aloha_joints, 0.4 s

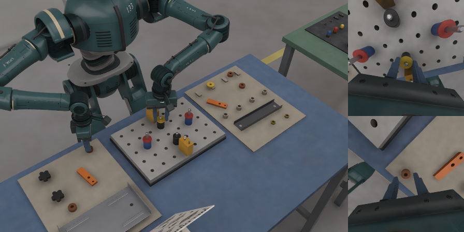R joints 76 74 -98 133 -107 77 2, 306 -274 898, 0 0 -100, 87 -50 0, 40. L joints 89 16 -100 102 87 -79 56, 391 0 933, -1 -1 -100, -50 -86 1, 32. Torso joints 430. Base. Camera 1176 -602 1971, -53 45 -72, 63 78 3
[1.549, 0.277, -1.751, 1.773, 1.520, -1.385, 0.973, 0.29, 1.329, 1.291, -1.710, 2.326, -1.876, 1.351, 0.027, 0.36, 0.430, 0.000, 0.000, 0.000]

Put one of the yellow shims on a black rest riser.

[1.548, 0.277, -1.752, 1.774, 1.518, -1.384, 0.974, 0.40, 1.330, 1.291, -1.709, 2.327, -1.875, 1.351, 0.027, 0.36, 0.430, 0.000, 0.000, 0.000]
